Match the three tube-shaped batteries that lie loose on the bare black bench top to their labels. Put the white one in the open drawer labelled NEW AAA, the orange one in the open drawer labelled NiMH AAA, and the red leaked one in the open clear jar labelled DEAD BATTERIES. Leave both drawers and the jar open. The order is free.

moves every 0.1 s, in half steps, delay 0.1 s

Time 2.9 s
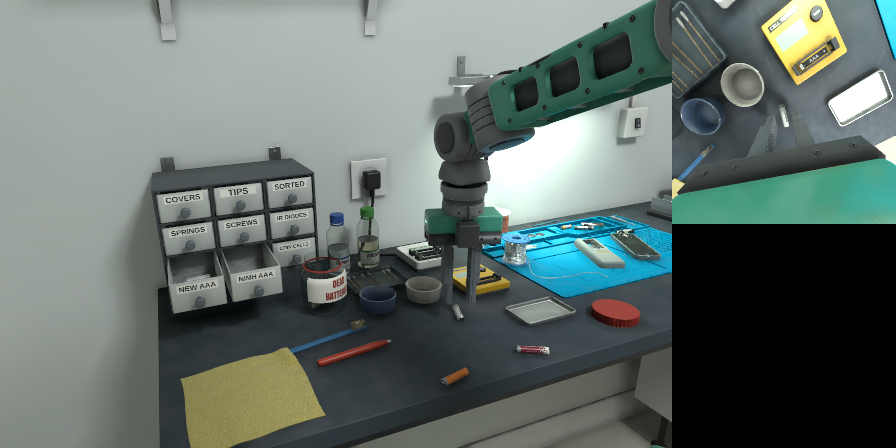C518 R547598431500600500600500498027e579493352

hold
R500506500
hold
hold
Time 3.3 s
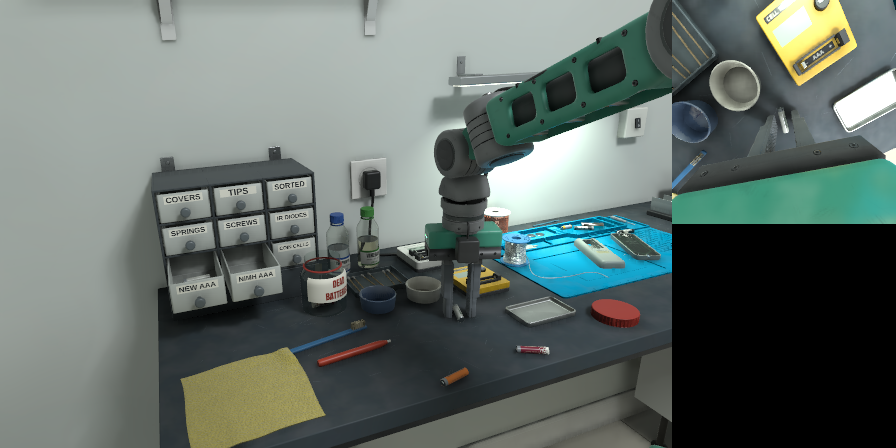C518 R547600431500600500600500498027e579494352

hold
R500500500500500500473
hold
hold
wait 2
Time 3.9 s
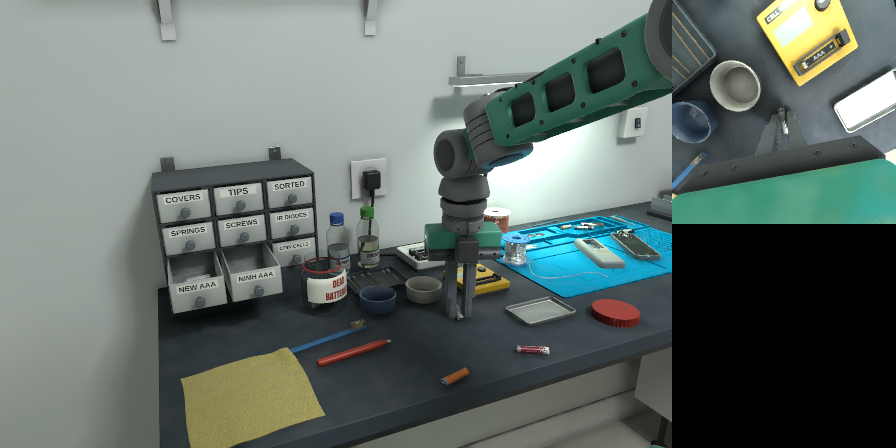C518 R547600431500600500600500498010e579494352

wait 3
R502496499
R502484499e500484500
R500468500e498468501
R498452501e498454501
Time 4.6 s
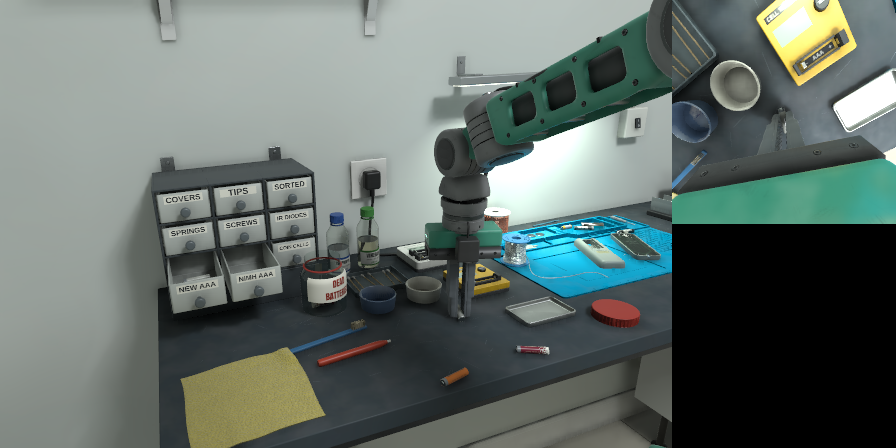C518 R547598431500600500600500498009e579491352

R500444500e500450500
R500440500e501446497
R502444499e500448500
R500452500e500452500
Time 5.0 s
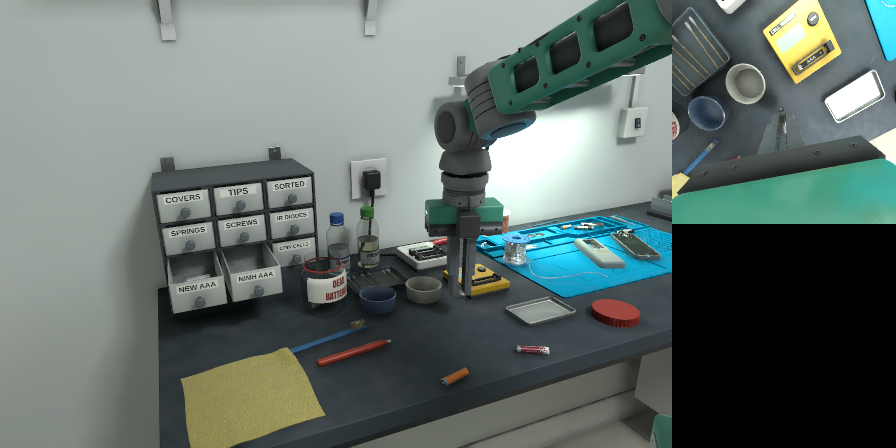C518 R547587431500600500600500498009e579481352

R500454500e499454503
R500452500e500452500
R500454500e500452500
R500462500e499456503
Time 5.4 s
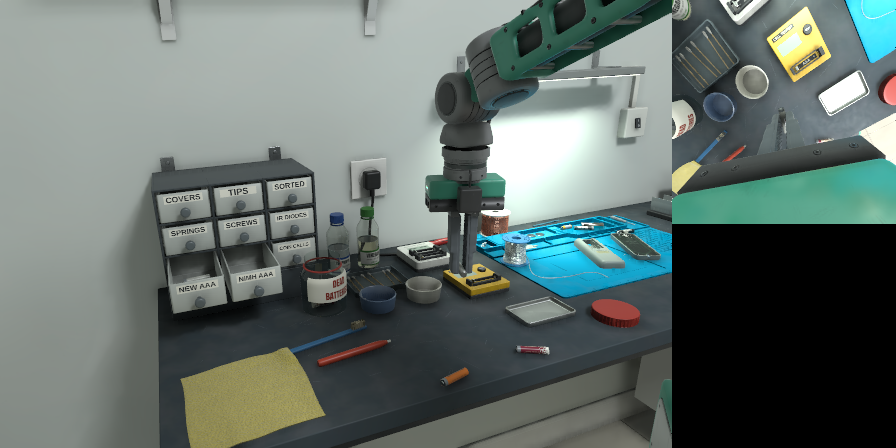C518 R547578431500600500600500498009e579471352

R500478500e498470504
hold
hold
hold
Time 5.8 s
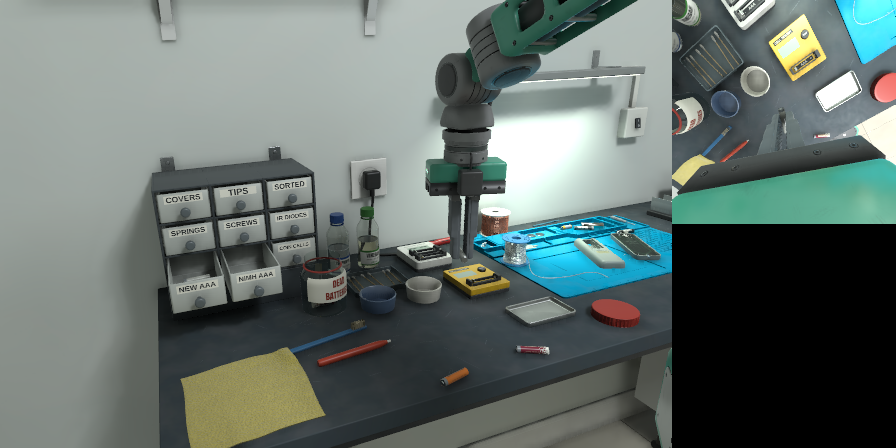C518 R547574431500600500600500498009e579467353

hold
hold
R477496498504498502500
R453496497510494505500
R423492495517492508500
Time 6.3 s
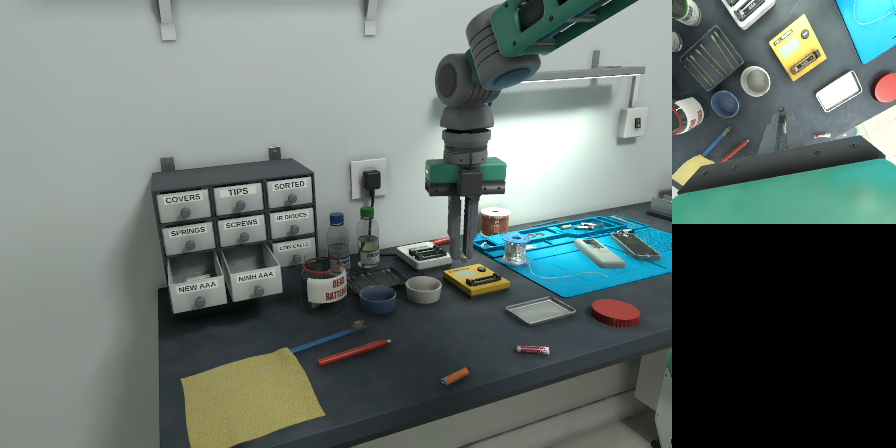C518 R543574431499600503600501500009e578467351

R405486497521490510500
R390480495522490512500
R381474493522488512500
R379472493520488513500
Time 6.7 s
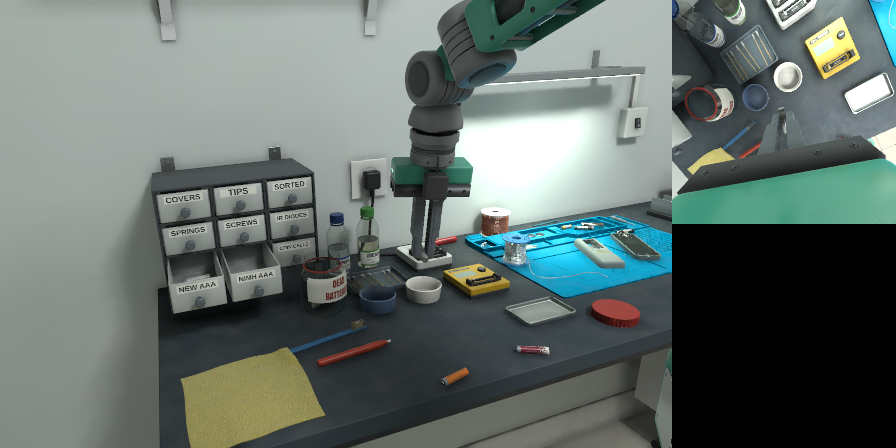C518 R526571430492599515600507506009e572465346

R379468493519486514500
R379468493519488514500
R380470492519488514500
R379472490516488514500
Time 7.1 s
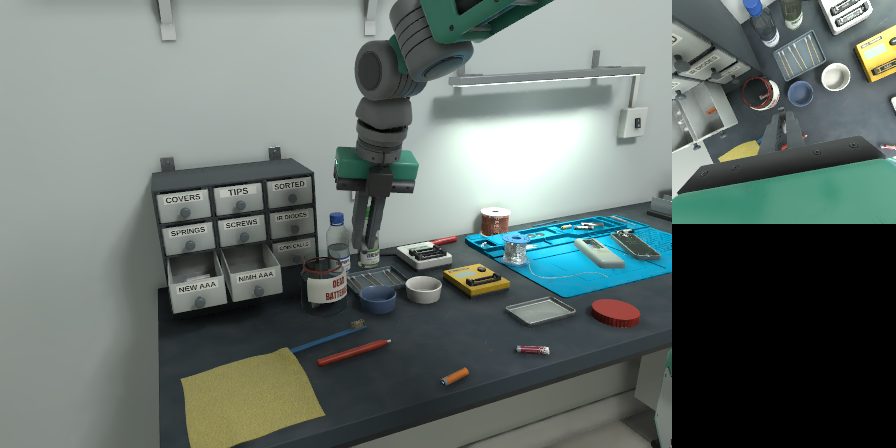C518 R499565428481594528597515517009e565465342

R379474490515486512500
R378478491514486510500
R378486488513488508500
R376492490513488508500
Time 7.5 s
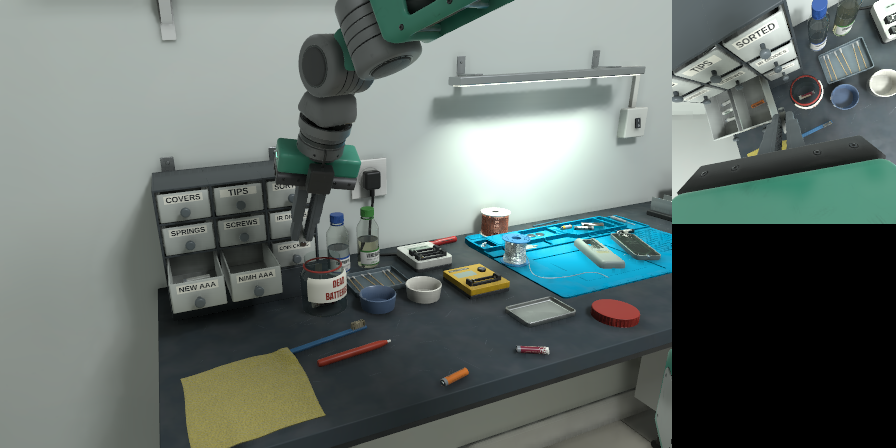C518 R475561426472590534594519527009e556471341

R376500490512488507500
R379510490512488507500
R385518491509490506500
R402522492508490505500
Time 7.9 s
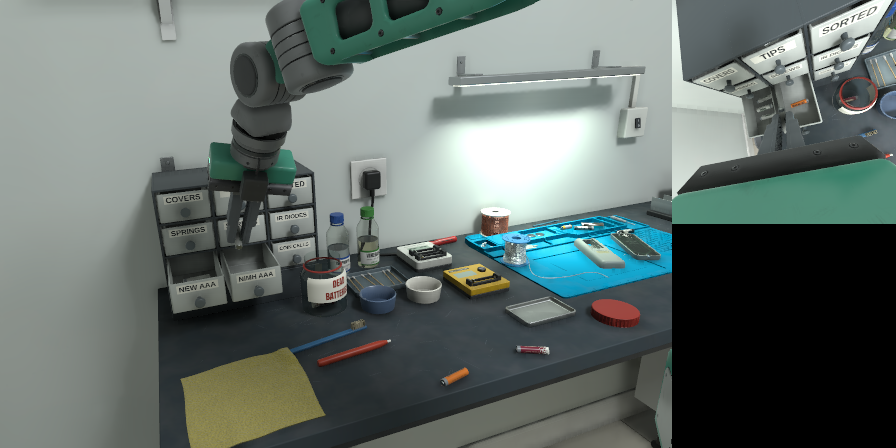C518 R451562424466586538591520535009e545484341

R426522493
R457514497504496502500
hold
hold
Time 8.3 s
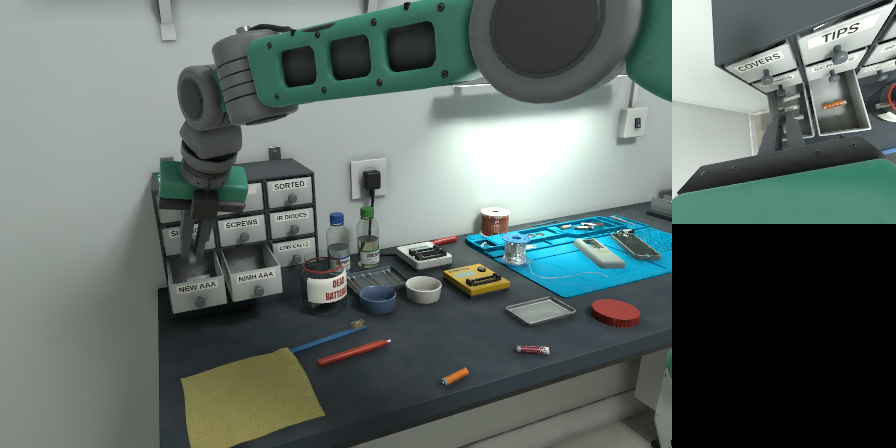C518 R441565423464585539590520539009e539495341

R503500501
hold
R502512499498500497500
R503536493494500494500
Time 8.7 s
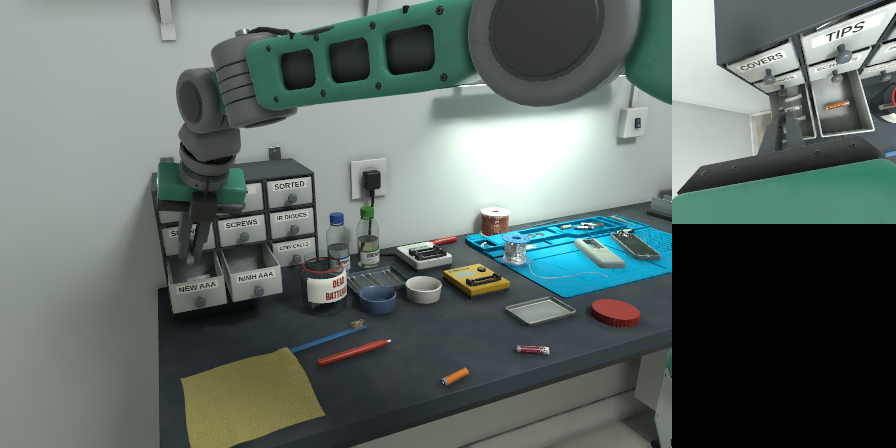C518 R441565423464585539590520539009e539495342

R502558492491500494500
R501562494495500496500
R502552499
R500540500
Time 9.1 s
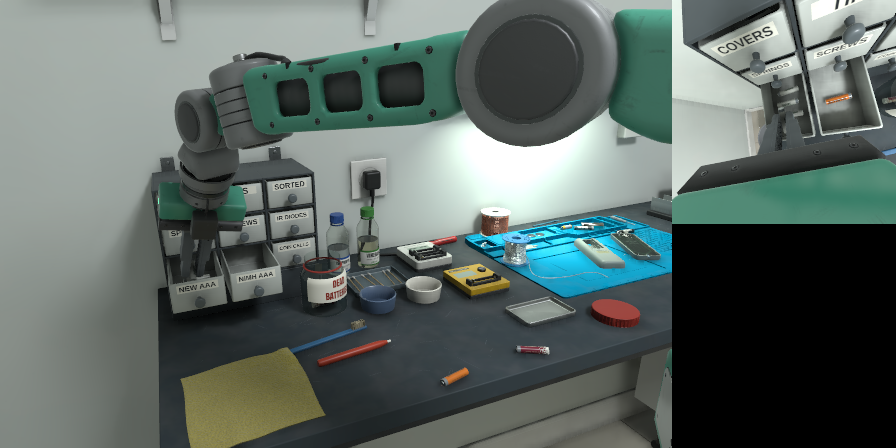C518 R441576422467588535591518538009e537503343

R500524500
R500510500
hold
hold
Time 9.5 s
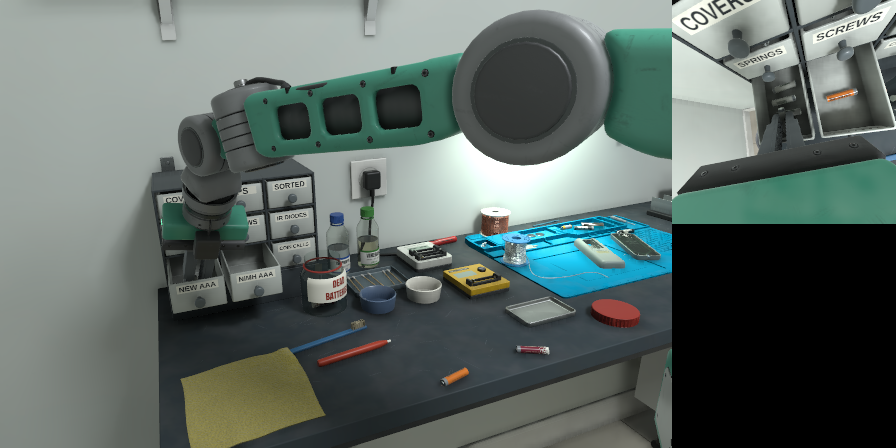C518 R441580422467588535591519538009e537505343

R500500500500500500518
hold
hold
hold
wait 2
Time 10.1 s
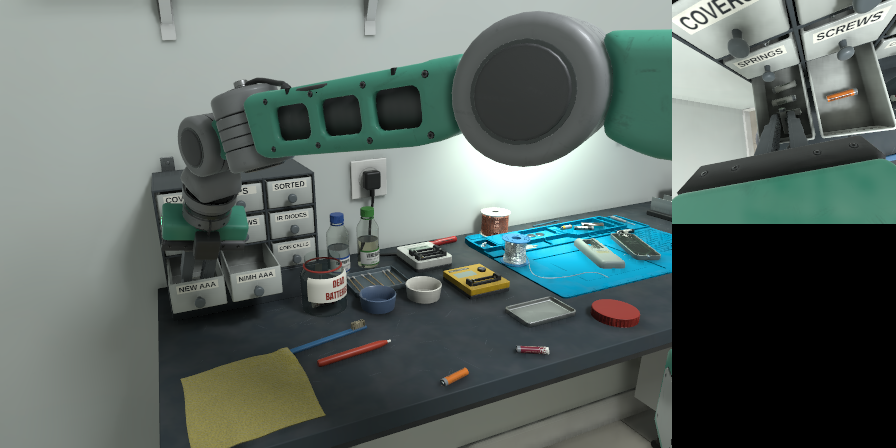C518 R441580422467588535591519538024e537505343

hold
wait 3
R500472500
R503442498
R514414496497506502500
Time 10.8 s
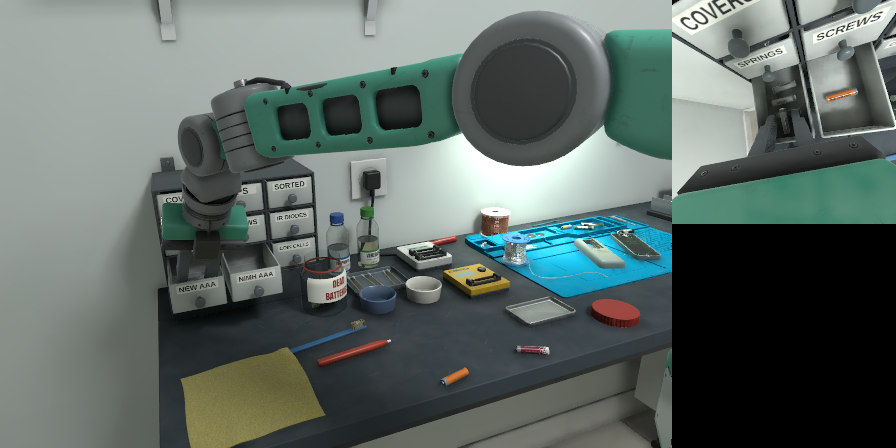C518 R441577422467588535590519538027e538502343

R531412489493514504500
R560432482487524506500
R589460471483532506500
R606490465479536509500
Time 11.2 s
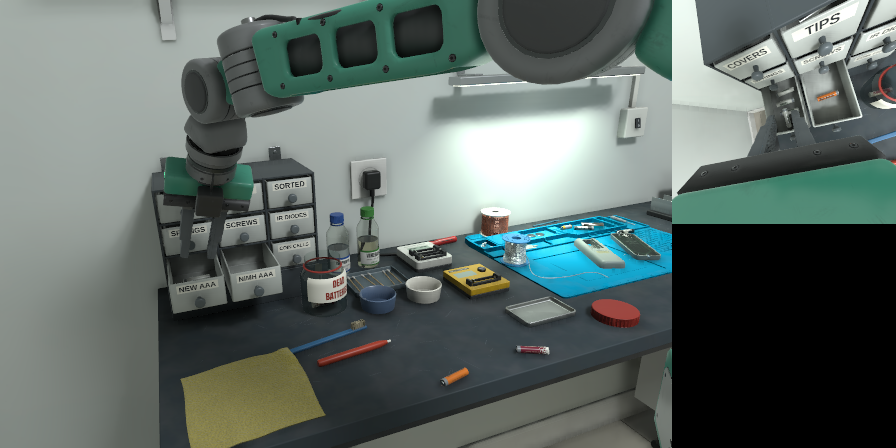C518 R449562420468588534593524527027e545482340

R610504464478536507500
R610516464479536504500
R609520465479538501500
R606526465479538501500
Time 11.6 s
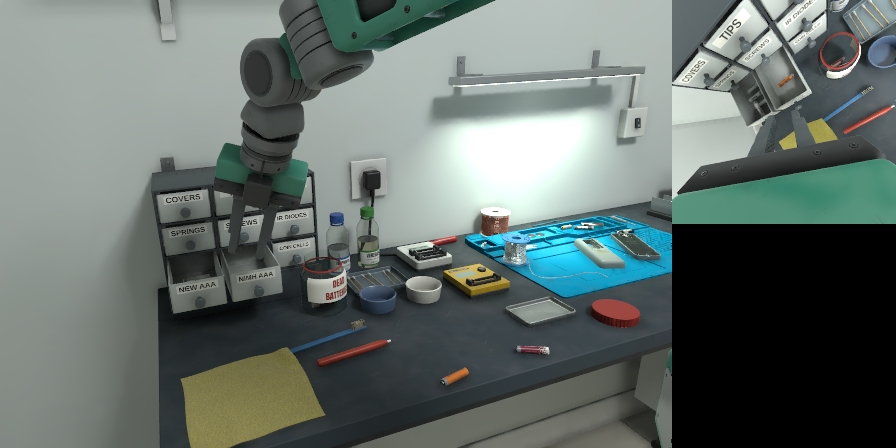C518 R470563413471591530595530500027e557467335

R604528466479538501500
R604532466480538499500
R604532469481538496500
R603534467481538496500
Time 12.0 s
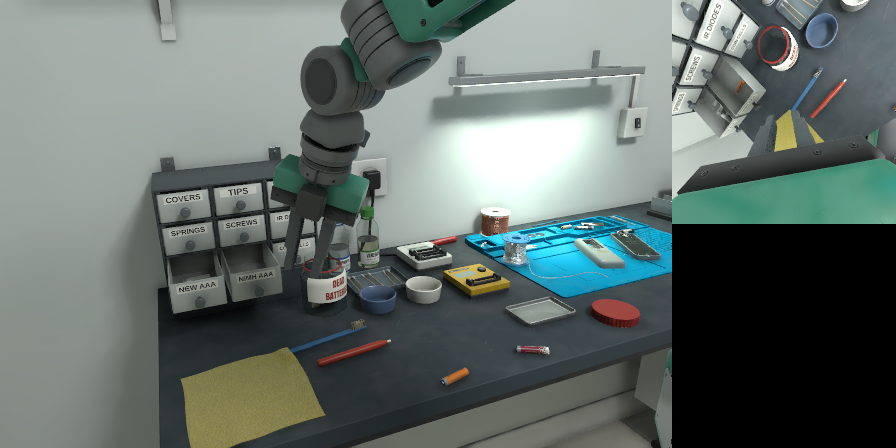C518 R491568406477594524591529472027e566460332

R601536468480538494500
R598536467480538494500
R596538469480538491500
R596540469480538491500
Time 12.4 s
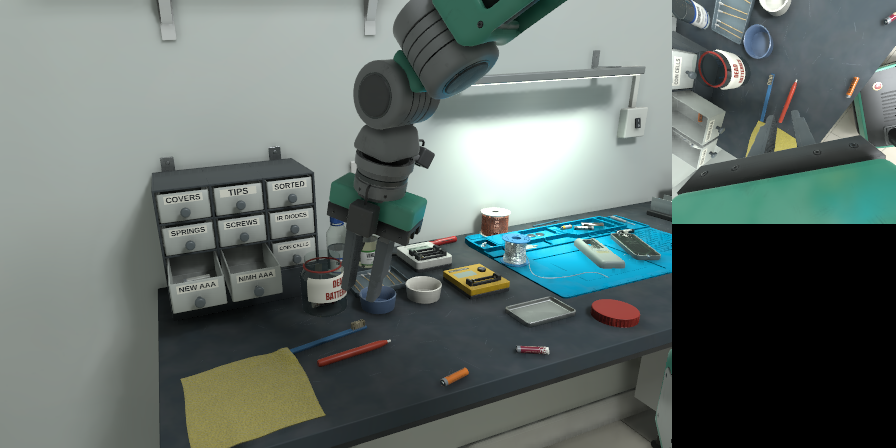C518 R513576399487598515580520443027e572457331

R592538469482536490500
R591542467482536490500
R586542471482536488500
R574542474483530489500
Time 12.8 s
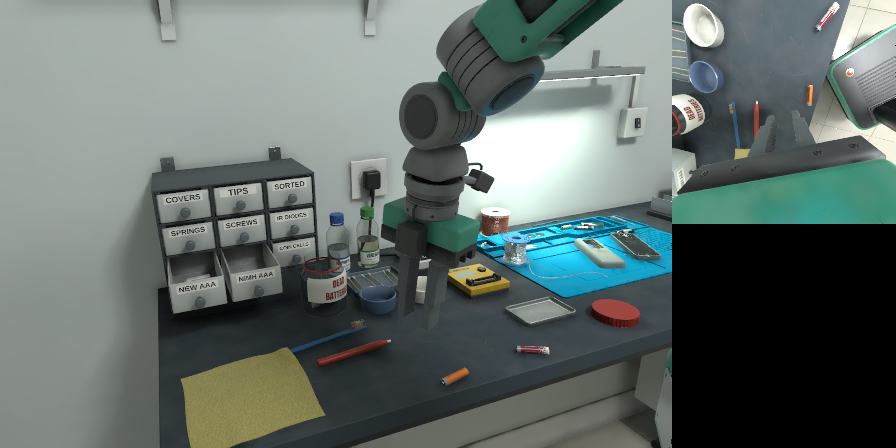C518 R528583394494600507566509425027e576456332

R559538481487522492500
R535524487492512495500
hold
hold
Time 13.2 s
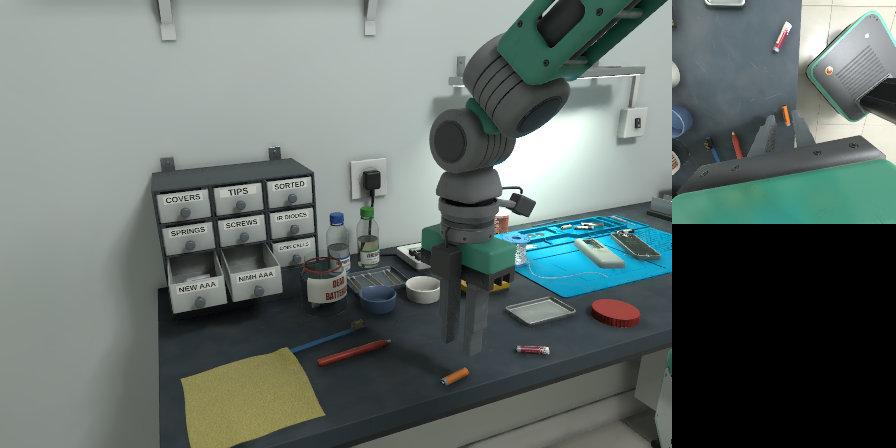C518 R538589390499600500555500417027e576457334

hold
hold
R491524494
R483548489500502500500
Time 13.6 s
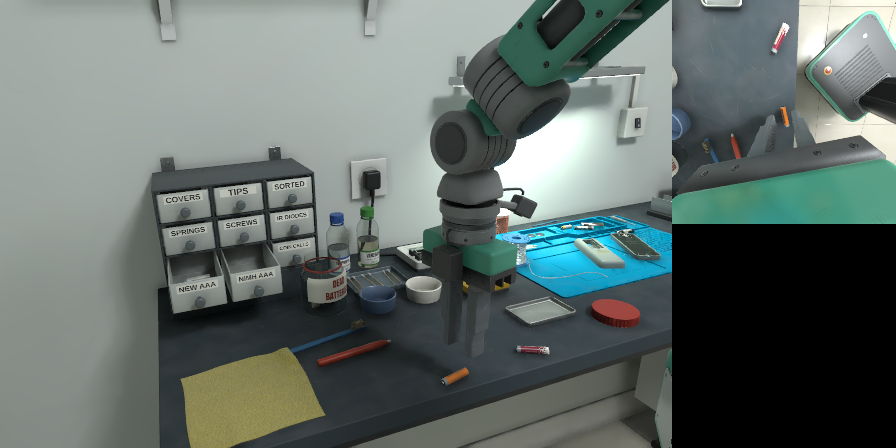C518 R537592389500600499555500417027e576458335

R483560489
R492548495
R497526499
R500510500
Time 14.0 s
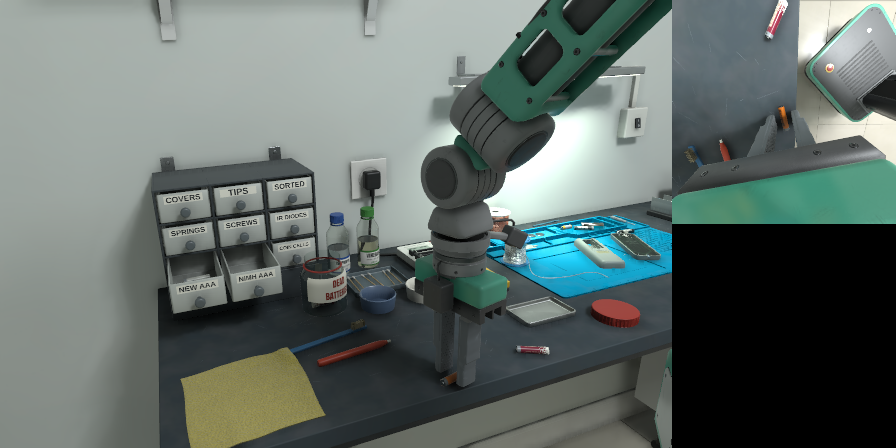C518 R536600389500600499555499416027e572463338

hold
hold
hold
R500500500500500500473
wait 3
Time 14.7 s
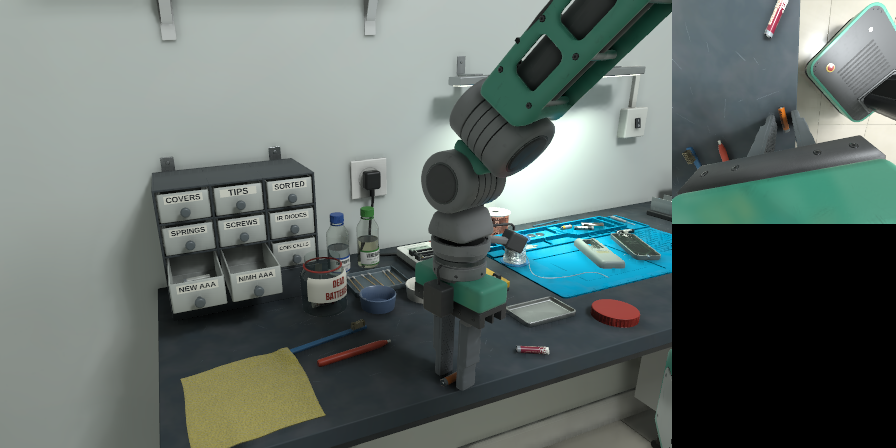C518 R536600389500600499555500416017e572463338

hold
hold
hold
hold
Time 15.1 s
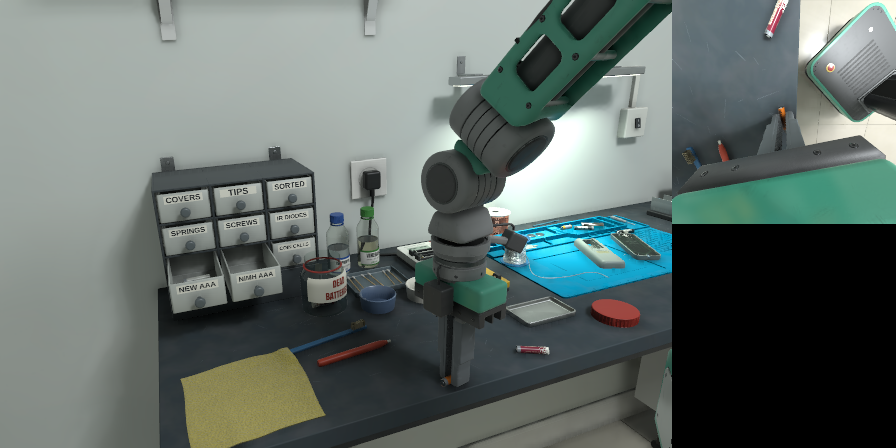C518 R536600389500600499555500416009e572463338

R498488501503498501500
R495468503503492501500
R485448510505484504500
R469436518508474505500
R453434526510466505500
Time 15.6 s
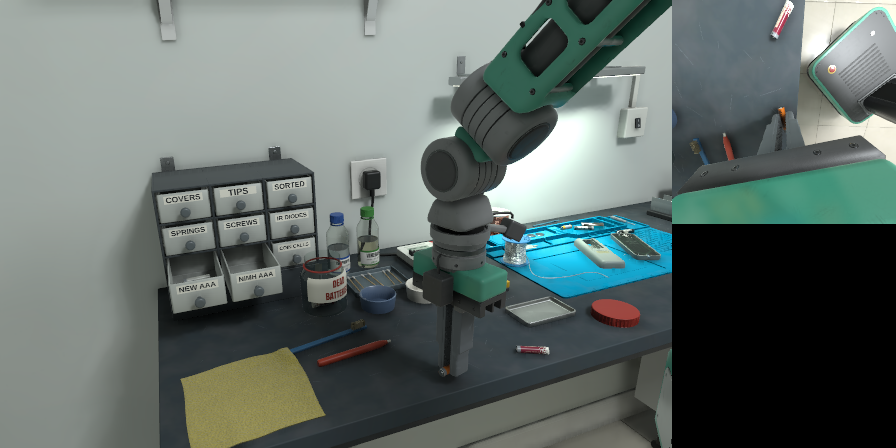C518 R534593390498600502561503420009e574459335

R441436531510462505500
R436442537510460505500
R432448539510460505500
R428456540512460504500
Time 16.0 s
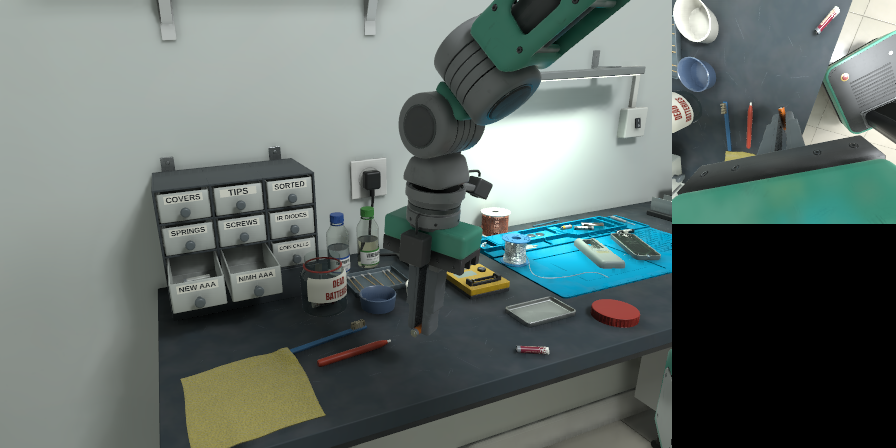C518 R522581396493599508579510439009e573457333

R425460542512460504500
R425464542512462504500
R423466543511462502500
R420472542511460502500
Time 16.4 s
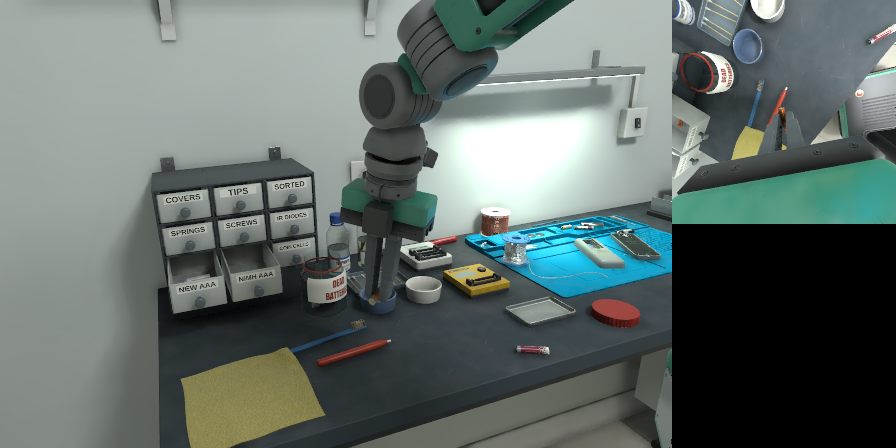C518 R506573405488598514593516466009e568460335

R418476543510460501500
R418478543510462501500
R420478545512462500500
R418482543512460500500
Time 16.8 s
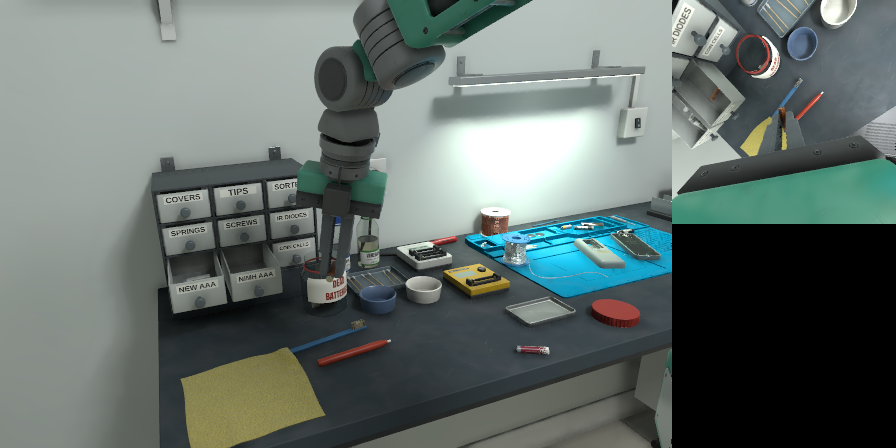C518 R492569413485597516598517490009e561468340

R417486544512460500500
R415490546512460500500
R415494546511462498500
R420496542511466498500
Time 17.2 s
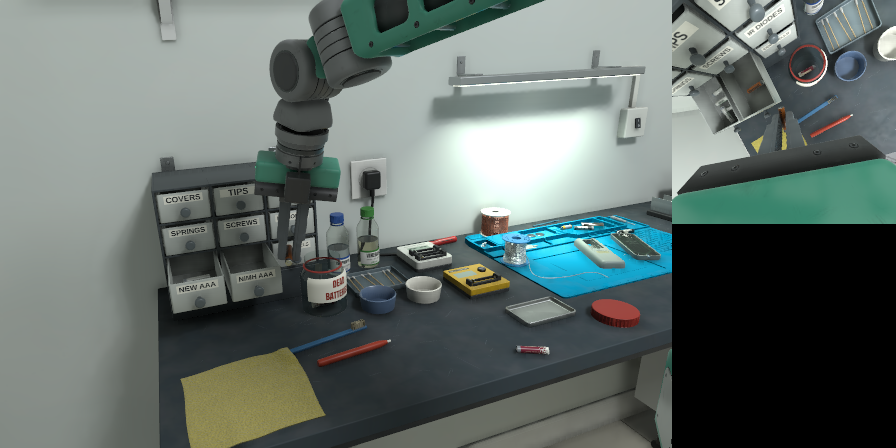C518 R475566421481596518597516518009e552481346

R430500538509470499500
R451500527507480500500
R475500514504490500500
hold
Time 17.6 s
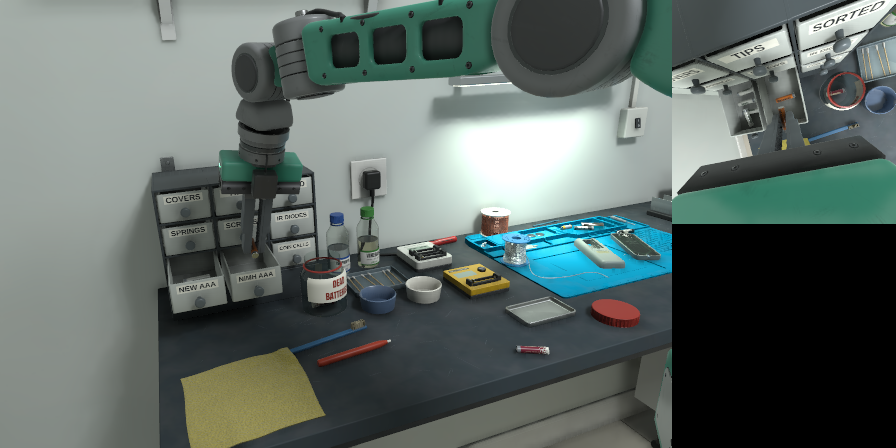C518 R463566428479596520593513536009e545498350

hold
hold
hold
hold
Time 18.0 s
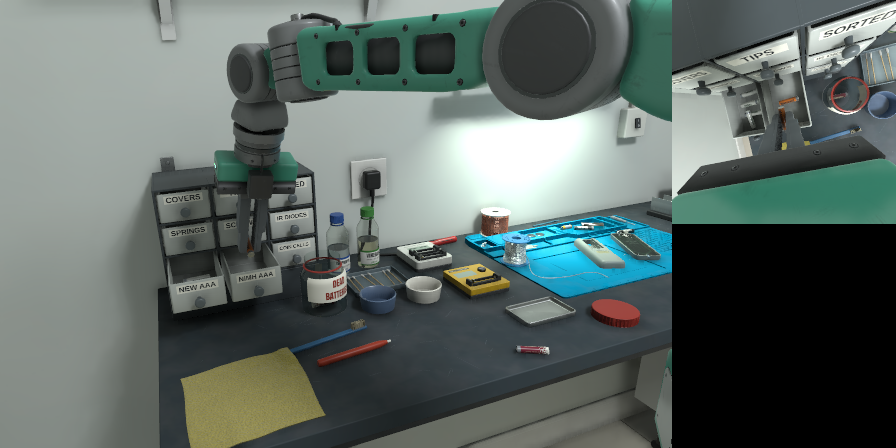C518 R463566428479596520593512536009e545498350

R498524504503500505500
R496548505507500507500
R498564504507500507500
R499558503
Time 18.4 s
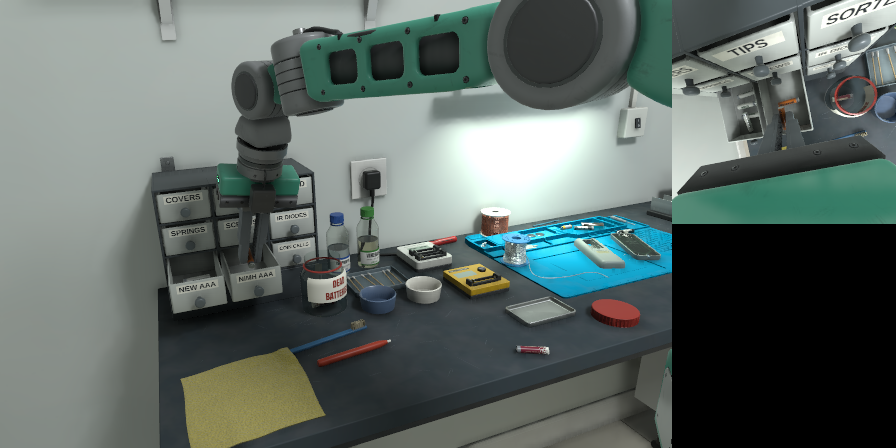C518 R462574428476594523592514536009e546496350

R500546500
R500534500
R500516500
hold
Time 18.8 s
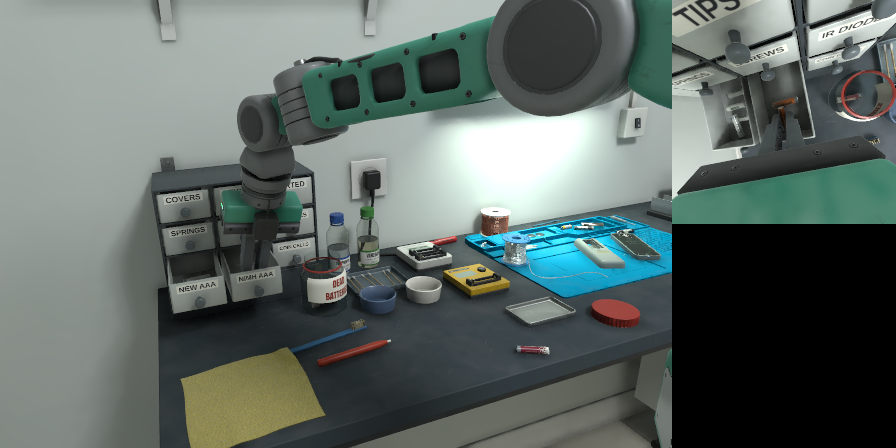C518 R462581429476594524592515536009e545498350

hold
hold
R500500500500500500518
hold
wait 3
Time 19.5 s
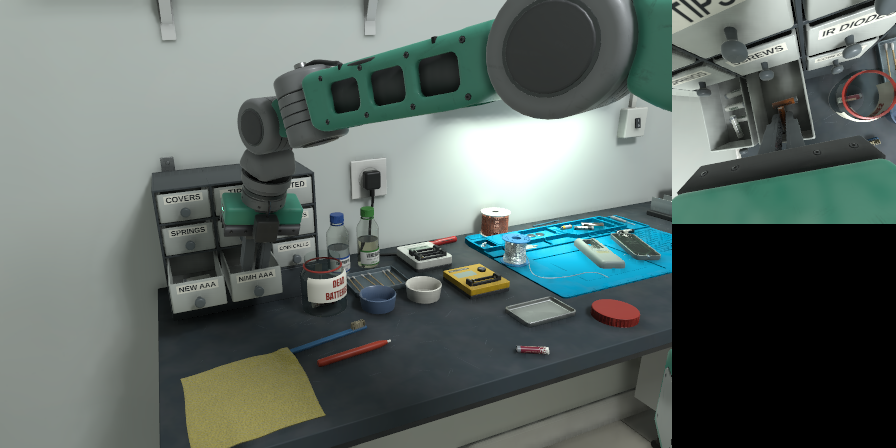C518 R462581429476594524592515536017e546498350

hold
hold
hold
hold
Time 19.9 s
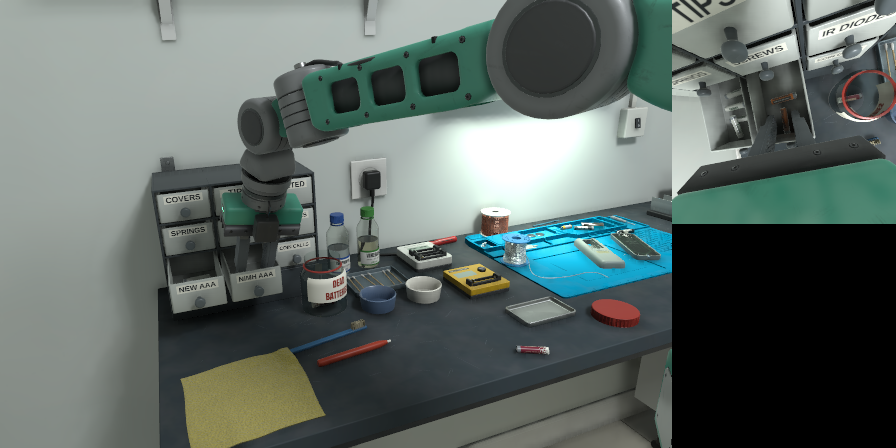C518 R462581429476594524592515536027e546498350

hold
R500470500
R502440499
R514410496502494499500
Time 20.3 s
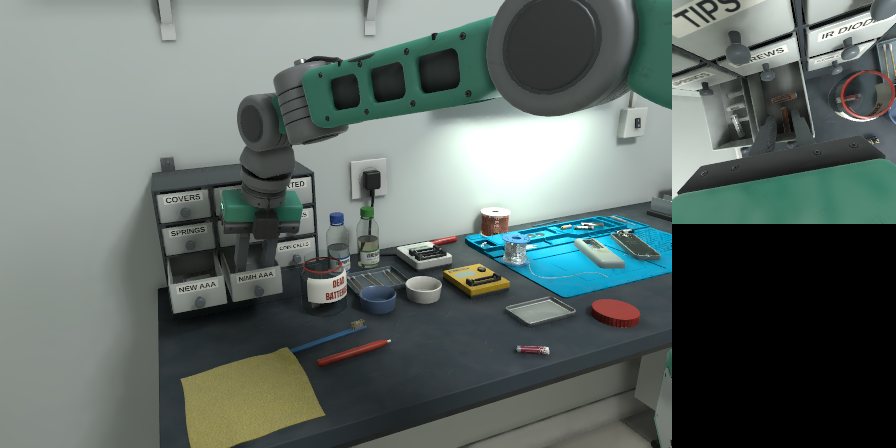C518 R462576429475594524592515536027e546495350

R535410492501488494500
R570428486503478491500
R601462475504472488500
R622490471505468485500
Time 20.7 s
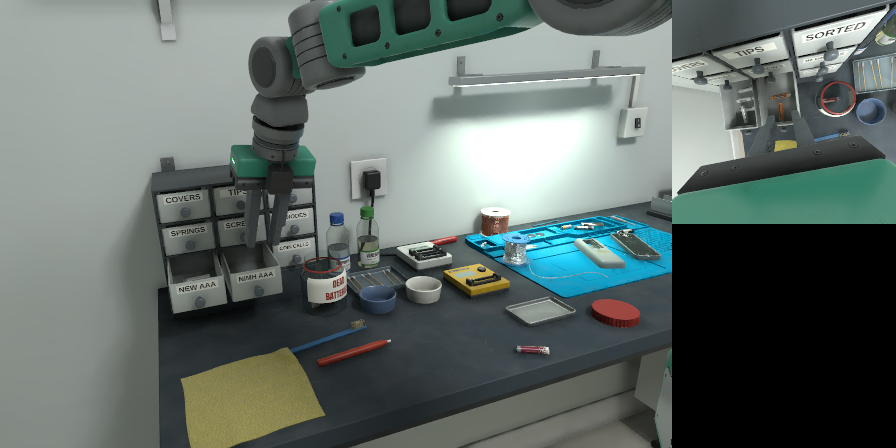C518 R474562426477595523587509548027e554478345

R624504470504468483500
R625518469502468482500
R624524470502468482500
R622528468501468483500
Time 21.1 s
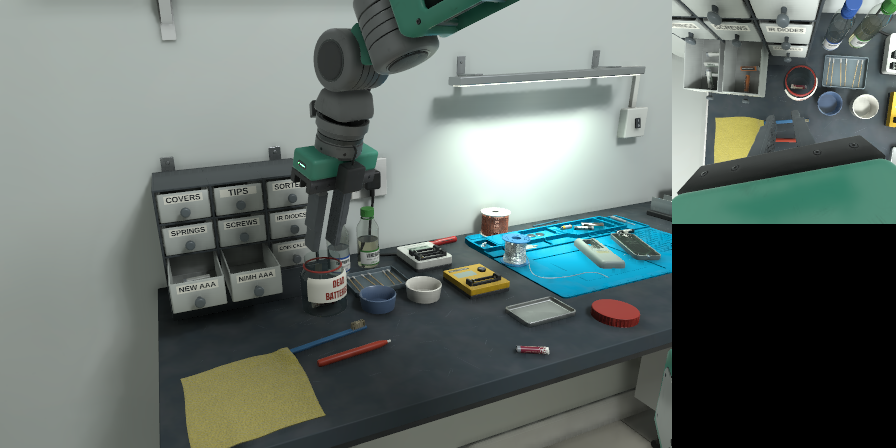C518 R501565419483596521573498568027e566464339

R624532470498466482500
R622534471496466483500
R619536470495466482500
R616540470494466483500
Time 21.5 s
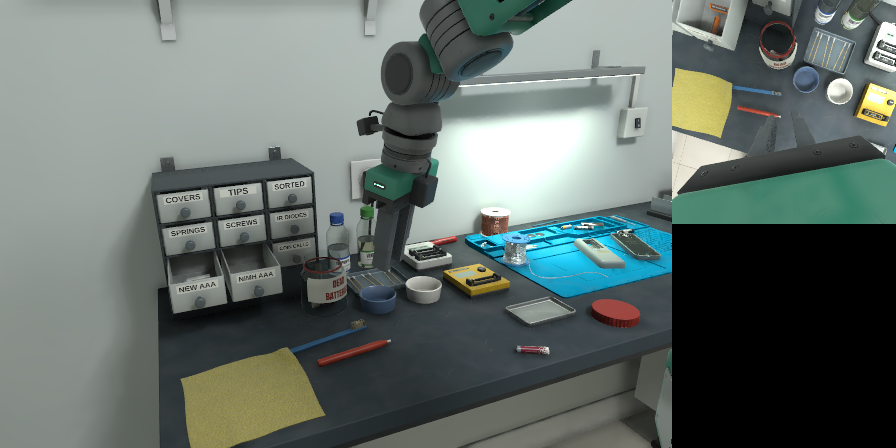C518 R522571414488598517558493581027e575458336

R618542469494466483500
R617544472492466484500
R616546470490466485500
R614548469487466487500
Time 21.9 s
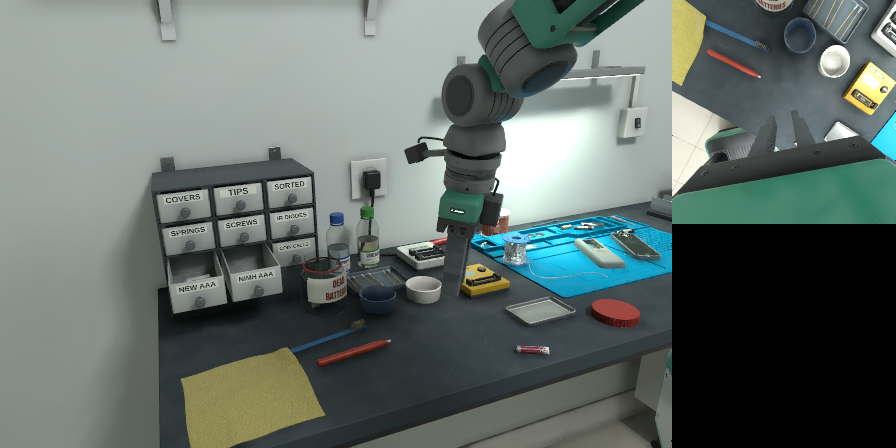C518 R545579408495599510536493593027e582456335

R607550471485468488500
R589546476487474492500
R565538482490482492500
R536524489495490496500
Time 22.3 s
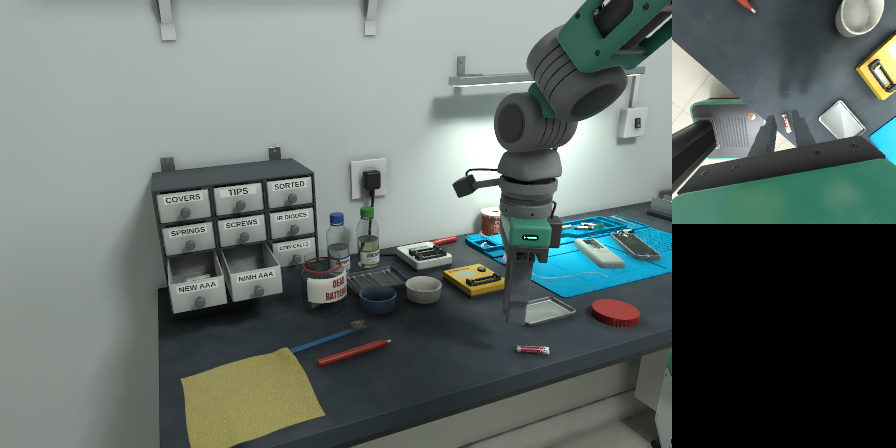C518 R563588404499600501518499598027e586458338

R514508496
Re498492511
hold
hold
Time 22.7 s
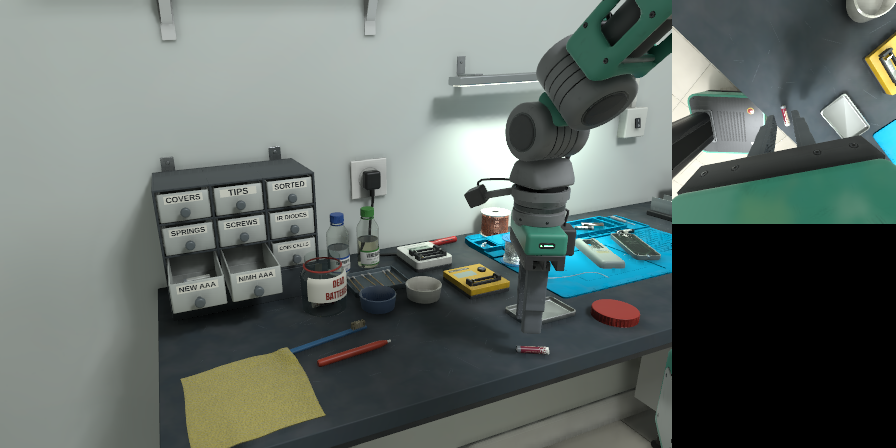C518 R564589403500600500516500599027e586457339

hold
R512524500
R521550499500498500500
R518560498
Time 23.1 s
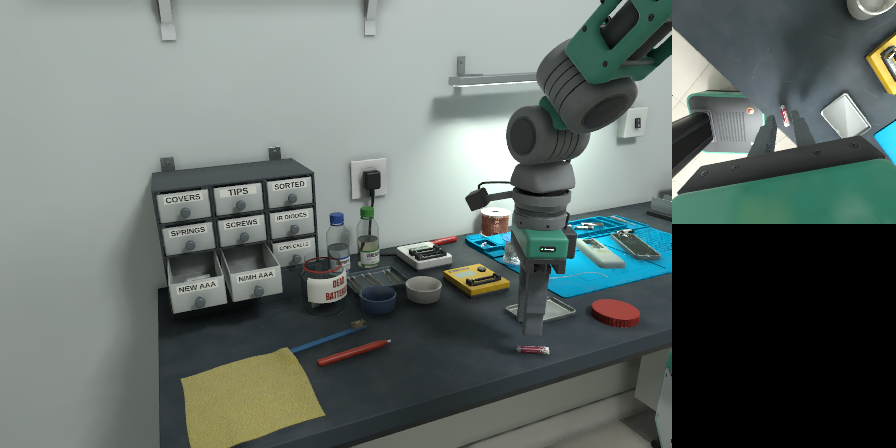C518 R567595403500600500516500599027e586459341

R507546500
R500526500
hold
hold
